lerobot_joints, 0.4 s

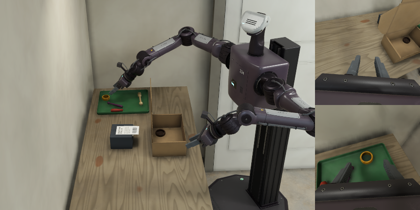R joints 104 67 -123 78 -35 -21 -53, 652 -551 76, 63 -36 -69, -49 -87 0, 81. L joints 70 94 -61 121 -46 15 -95, 505 282 215, 57 -51 -64, -67 -74 0, 36. Torso joints 653. Base. Camera 1085 1585 1241, -27 -82 -51, -95 32 -1
{"right_j1.pos": 103.5, "right_j2.pos": 66.7, "right_j3.pos": -123.5, "right_j4.pos": 78.0, "right_j5.pos": -34.7, "right_j6.pos": -20.7, "right_j7.pos": -52.9, "right_grip.pos": 73, "left_j1.pos": 69.7, "left_j2.pos": 94.3, "left_j3.pos": -61.4, "left_j4.pos": 121.3, "left_j5.pos": -46.0, "left_j6.pos": 15.0, "left_j7.pos": -95.3, "left_grip.pos": 33, "t1.pos": 652.9, "forward.pos": 0.0, "left.pos": 0.0, "turn_left.pos": 0.0}

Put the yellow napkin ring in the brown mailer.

{"right_j1.pos": 103.0, "right_j2.pos": 66.1, "right_j3.pos": -123.4, "right_j4.pos": 77.2, "right_j5.pos": -33.6, "right_j6.pos": -20.2, "right_j7.pos": -52.9, "right_grip.pos": 73, "left_j1.pos": 69.7, "left_j2.pos": 94.3, "left_j3.pos": -61.4, "left_j4.pos": 121.3, "left_j5.pos": -45.9, "left_j6.pos": 15.0, "left_j7.pos": -95.3, "left_grip.pos": 33, "t1.pos": 652.9, "forward.pos": 0.0, "left.pos": 0.0, "turn_left.pos": 0.0}
